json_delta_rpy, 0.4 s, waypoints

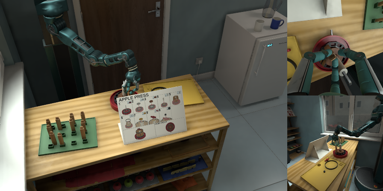R 545 342 155, 5 -32 -95, -69 -70 20, 20, tips 0 -19 153, 15 9 152, -16 9 152. Base. Camera 1909 -59 1344, -71 26 -65, 35 94 -1

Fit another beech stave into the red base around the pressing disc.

{"arm": {"position": {"x": -0.1, "y": 0.0, "z": 2.3}, "rotation": {"roll": -1.1, "pitch": 0.4, "yaw": -0.1}, "grip": 0.11, "thumb": {"thumb_x": 0.0, "thumb_y": 4.0, "thumb_z": 0.0}, "index": {"index_x": -2.0, "index_y": -1.0, "index_z": 1.0}, "middle": {"middle_x": 2.0, "middle_y": -1.0, "middle_z": 0.0}}}
